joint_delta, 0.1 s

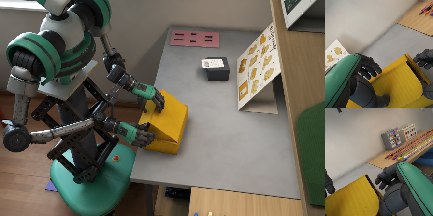R joints -4 41 -41 120 -55 -45 149, 449 -107 914, 69 59 -42, 71 -66 24, 28, tips 16 26 124, 21 71 126, 4 65 126, -12 64 121, -28 66 110. L joints 18 1 -52 117 -33 -96 50, 422 -27 963, 25 5 -97, -95 -15 -26, 50, tips 15 -14 124, 21 -79 126, 4 -80 125, -12 -80 121, -27 -82 109. Torso joints 322. Base. Camera 868 -988 2000, -28 66 -70, 93 38 -1

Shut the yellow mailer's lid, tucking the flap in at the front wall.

R476594530527515597546539t498472499i500514499m500514500r500517501l500519500 L499503498499497504504501t501501500i500500500m500499500r500500500l499500500 B500500500
